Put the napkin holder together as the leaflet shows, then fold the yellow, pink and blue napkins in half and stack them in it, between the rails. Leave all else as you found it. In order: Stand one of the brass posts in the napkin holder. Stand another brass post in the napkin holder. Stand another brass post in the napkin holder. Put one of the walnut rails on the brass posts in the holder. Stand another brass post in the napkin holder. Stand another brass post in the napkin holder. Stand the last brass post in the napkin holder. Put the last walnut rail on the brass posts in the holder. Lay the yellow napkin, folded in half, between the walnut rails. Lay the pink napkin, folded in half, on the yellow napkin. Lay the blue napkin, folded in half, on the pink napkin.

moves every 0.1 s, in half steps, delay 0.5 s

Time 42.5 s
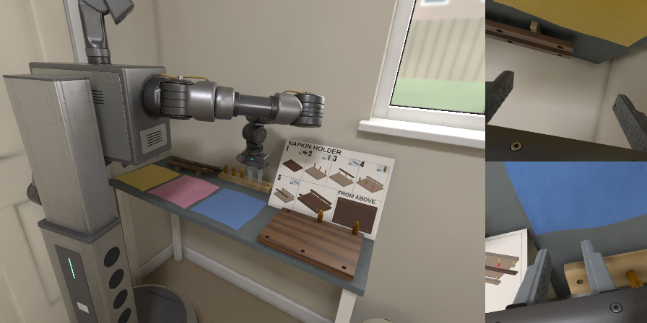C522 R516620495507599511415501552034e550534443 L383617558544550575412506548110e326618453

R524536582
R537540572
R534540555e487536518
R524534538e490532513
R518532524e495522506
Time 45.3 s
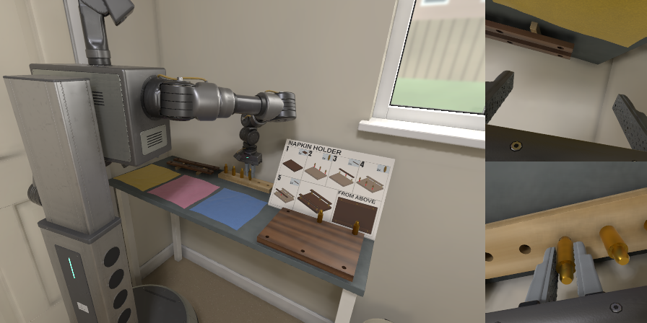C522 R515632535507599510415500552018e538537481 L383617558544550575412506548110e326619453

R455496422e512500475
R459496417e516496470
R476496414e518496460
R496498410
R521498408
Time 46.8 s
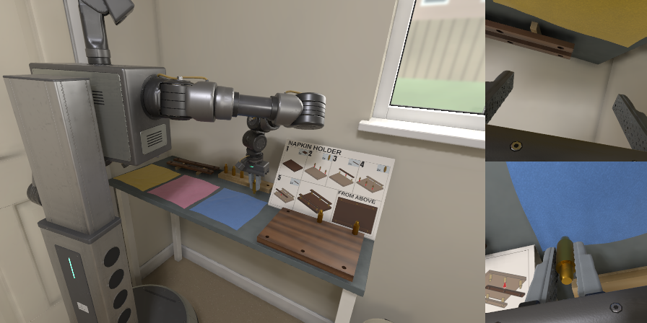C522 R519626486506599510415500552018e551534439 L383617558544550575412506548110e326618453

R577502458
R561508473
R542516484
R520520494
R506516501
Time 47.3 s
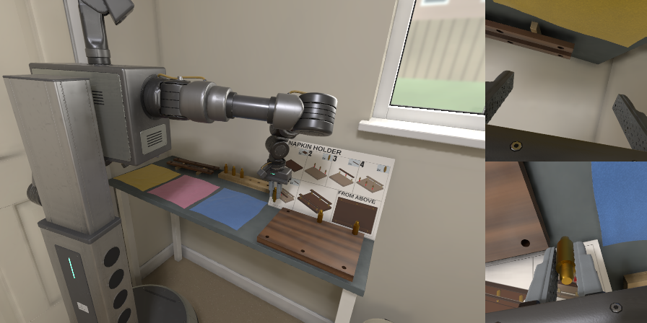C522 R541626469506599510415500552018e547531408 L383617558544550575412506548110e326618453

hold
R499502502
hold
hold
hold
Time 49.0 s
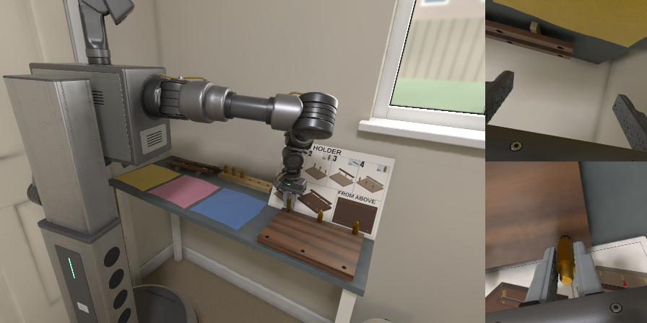C522 R551633465506599510415500552018e547531407 L383617558544550575412506548110e326618453

R498522499
R498522499
R499520497
R502500501500500500500 L502500501
hold
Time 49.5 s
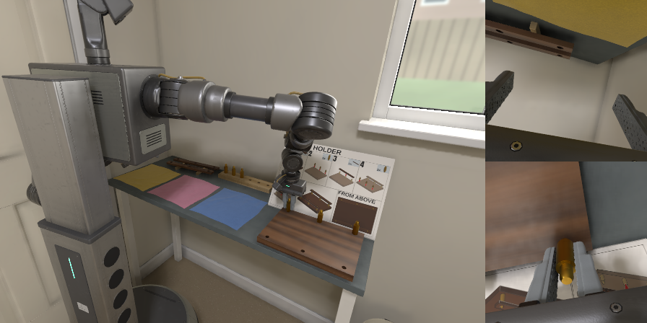C522 R551635465507599510415500552018e547531407 L383617558544550575412506548110e326618453

hold
hold
hold
hold
hold
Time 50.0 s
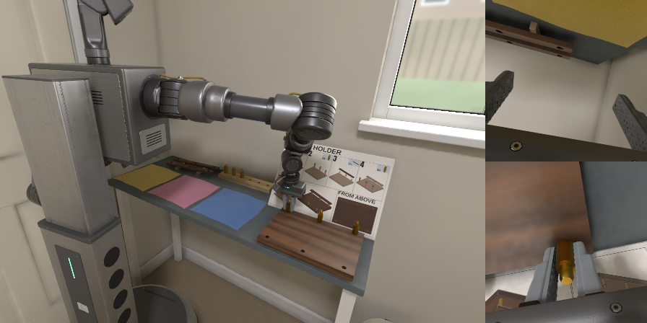C522 R551636465507599511415500552018e547532408 L383617558544550575412506548110e326618453

R502498501
R502496501
hold
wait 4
R500498500500500500500
hold
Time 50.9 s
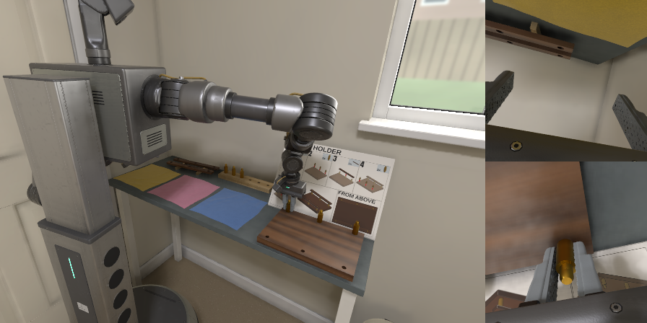C522 R551636465506599510415500552018e547532408 L383617558544550575412506548110e326618453

hold
hold
R500500500500500500516
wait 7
R500488500
R500476500
R499460497
R497450497
R494440499
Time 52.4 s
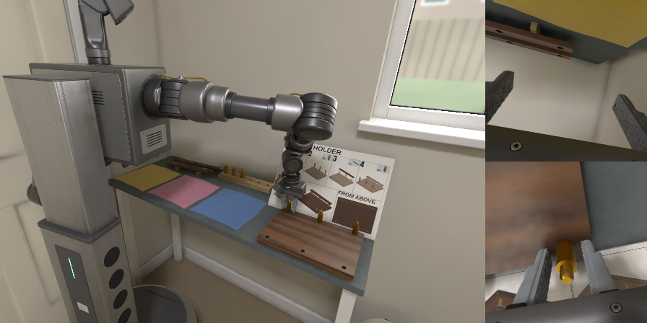C522 R551636465506599510415500552034e547532408 L383617558544550575412506548110e326618453

R484438506
R460452525499492497500
R433470544496482498508
R416486558496476498500
R411492563496474498500
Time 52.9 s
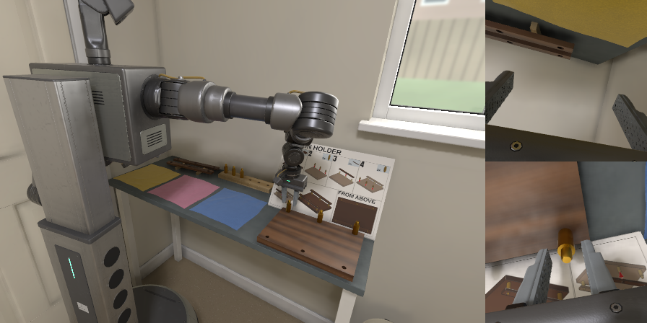C522 R551628465506599511415500552034e546530404 L383617558544550575412506548110e326618453

R411496563496476498500
R413498563496476498500e517508616
R414500566497472501500e507504622
R418500568497468501500e500488628
R418502568496466500500e492478637
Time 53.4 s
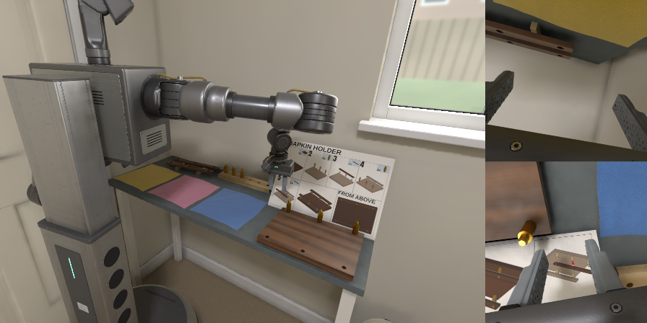C522 R535618475507599510408502540042e549531415 L383617558544550575412506548110e326618453

R422502568496466498500e482474639 Le499504502
R419502570497464501500e471472639
R422504569497464501500e462476630
R423500572497464501500 Le500500500
R423504570496464500500
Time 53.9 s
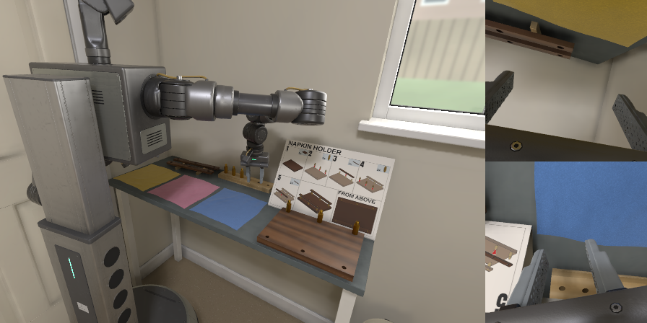C522 R516618490505599509402503518042e551531439 L383617558544550575412506548110e326618453

R422504568496464500500
R421502571498464499500
R422504569498466499500e433500592
R422504569497466501500e430496584 Le497500501
R422502569497464501500
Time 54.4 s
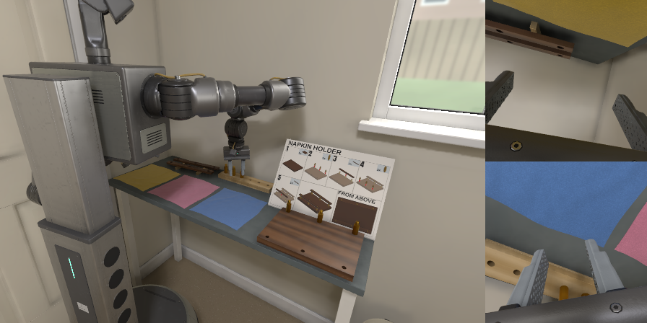C522 R496619508503600507401504487042e543525473 L383617558544550575412506548110e326618453

R422502569497464501500
R422504569498464499500
R423504570498466499500
R424504568497466501500
R424504568497464501500e417498552
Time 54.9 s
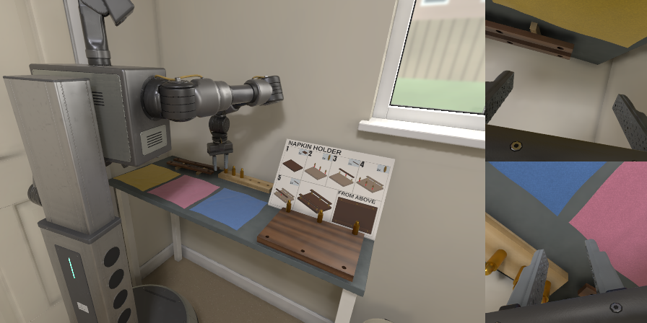C522 R474620527501600504411503454042e523526502 L383617558544550575412506548110e326618453

R422504568498464499500e408498550
R423504570498464499500e404498546
R429510568498466499500e405506538
R437518565498470499500e407510534
R447526557500478500500e418516526
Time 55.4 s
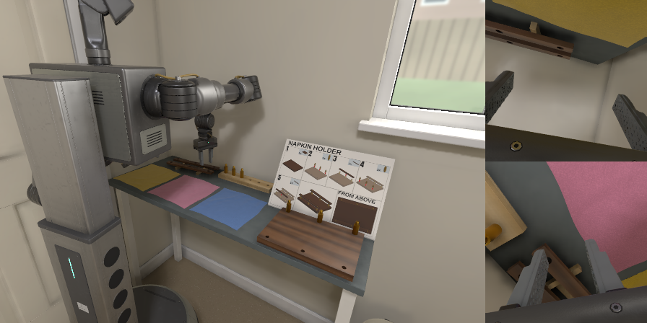C522 R455621545500600502429501429042e503527517 L383617558544550575412506548110e326618453

R455528554500484500500
R467530547500490500500
R474528541502492501500
R482524529502494501500
R488516521
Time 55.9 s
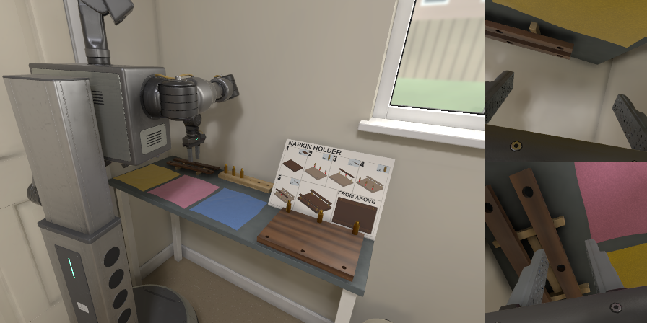C522 R438625561501600500451500413042e479528527 L383617558544550575412506548110e326618453

R492508512
hold
hold
hold
R501508498
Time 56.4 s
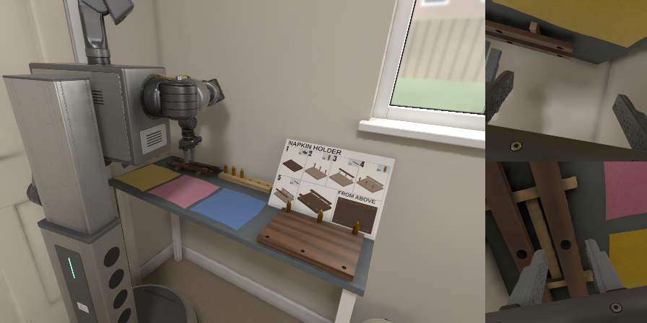C522 R432631570500600500457500410042e467533529 L383617558544550575412506548110e326618453

R501518498500498500500
R499528497
R498530499
R499532497
R501528498
R501520498
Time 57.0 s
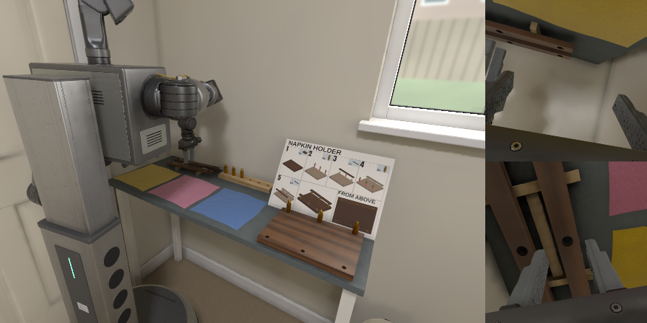C522 R431632571500600500457500410042e465534529 L383617558544550575412506548110e326618453

R500514500
R500508500
hold
hold
hold
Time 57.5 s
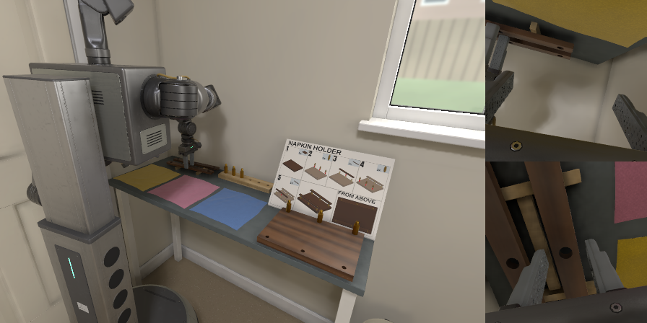C522 R431639571500600500458500409042e463540528 L383617558544550575412506548110e326618453

R500498500500500500460
R500498500500500500460
R498498499500500500460
R498500499500500500470
hold
hold
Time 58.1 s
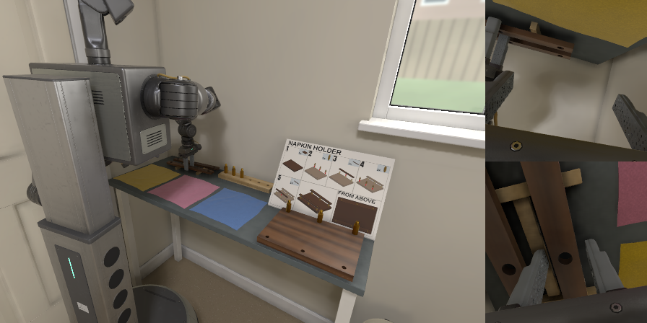C522 R431641571500600500458500409042e463541528 L383617558544550575412506548110e326618453

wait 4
R500492500
R500484500
R502472501
R503466499
R505458494
R512456484499502502500
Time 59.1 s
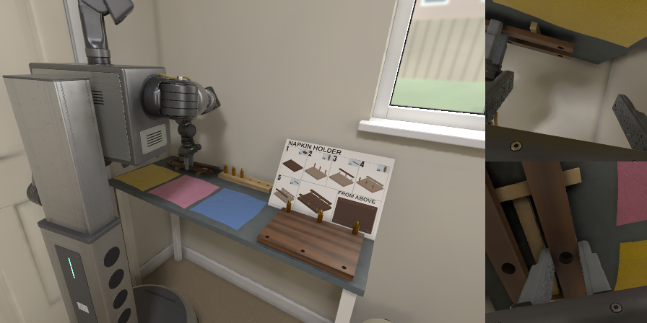C522 R431641571500600500458500409027e463541528 L383617558544550575412506548110e326618453

R533460462
R552470440499504502500
R565480426500504500500
R565486426500504500500
R565488426500504500500
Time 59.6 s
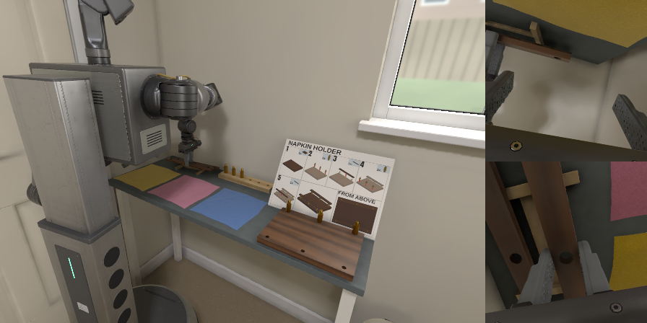C522 R431634570501600500458500409027e465537528 L383617558544550575412506548110e326618453

R563488426498506499500
R564488424e583484459
R564488424497504501500e579484457
R565488426499504502500
R565488426500504500500
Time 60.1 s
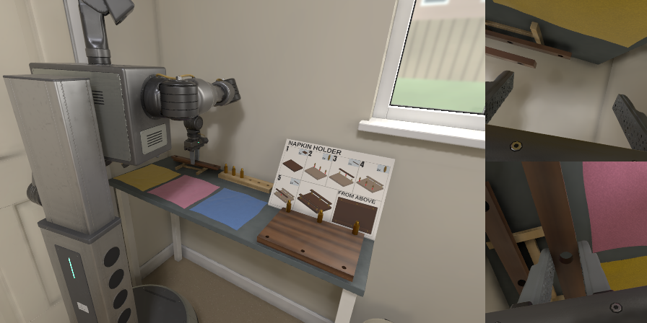C522 R443627556500600501455501410027e487531524 L383617558544550575412506548110e326618453

R567488427500504500500
R569490428498504499500
R570490431498506499500
R571492432e567490432
R573494433e566490425
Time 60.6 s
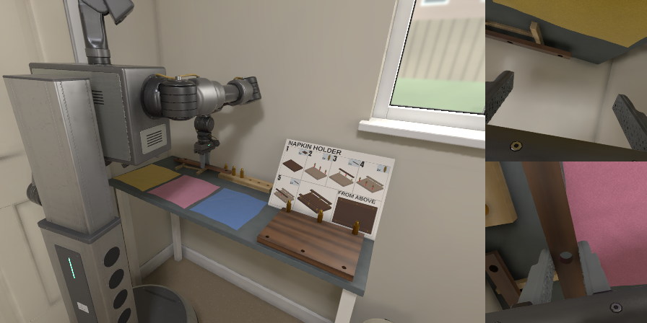C522 R461624536499600501451500413027e512528511 L383617558544550575412506548110e326618453

R575494433e565490418
R576496436e560492413
R577496439
R580498442
R582500443
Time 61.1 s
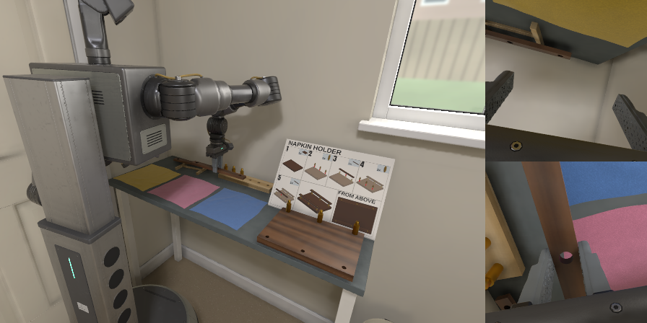C522 R478621518500600500448500414027e530526494 L383617558544550575412506548110e326618453

R582500443
R580498442
R581498440
R580500442
R582500443e513502391
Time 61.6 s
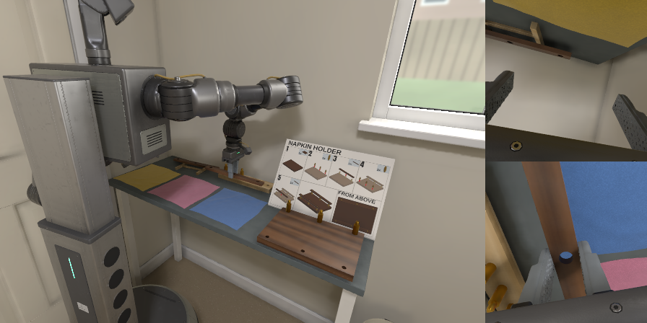C522 R498621503500600500449500414027e544525469 L383617558544550575412506548110e326618453

R582498443e504500396
R582498443e502506402
R582500443e497512402
R580498442e493510411
R580500442
